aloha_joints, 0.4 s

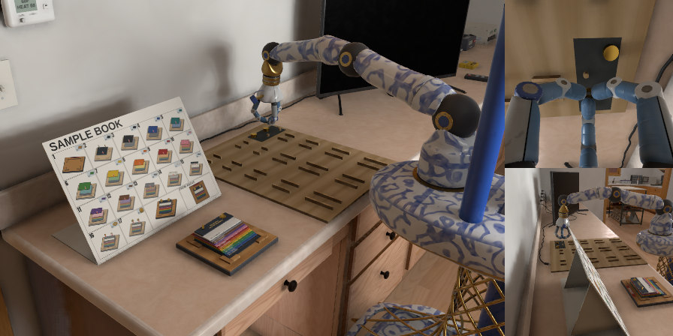R joints 12 71 13 33 -13 72 25, 724 -102 819, 7 -2 -100, 86 -50 7, 9, tips 0 -12 132, 11 6 132, -11 5 132. Torso joints 478. Base. Camera -313 1235 1492, 57 -69 -45, -77 -64 1
[0.212, 1.245, 0.219, 0.579, -0.225, 1.255, 0.435, 0.06, 0.000, -0.012, 0.132, 0.011, 0.006, 0.132, -0.011, 0.005, 0.132, 0.478, 0.000, 0.000, 0.000]

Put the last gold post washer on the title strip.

[0.205, 1.131, 0.224, 0.812, -0.228, 1.142, 0.449, 0.00, 0.000, -0.011, 0.130, 0.007, 0.004, 0.129, -0.007, 0.004, 0.130, 0.478, 0.000, 0.000, 0.000]
